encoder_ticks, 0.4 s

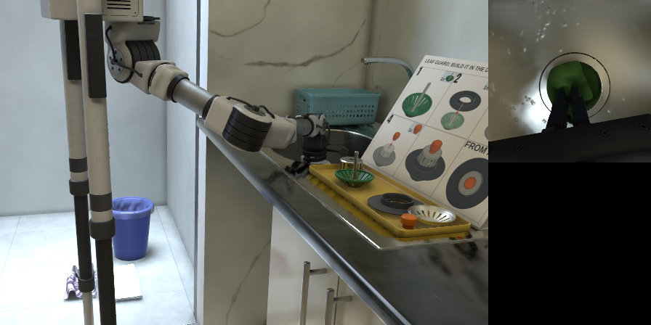R joints 65 71 -99 99 63 -79 47, 753 -109 687, 15 -3 -99, -16 -99 1, 9. Torso joints 599. Base. Camera -88 -1278 1196, 43 86 -28, 90 -44 4
2785,2856,917,3179,2763,1155,2586,9,599,0,0,2048

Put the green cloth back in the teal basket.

2807,2916,975,3249,2807,1114,2605,5,598,0,0,2048
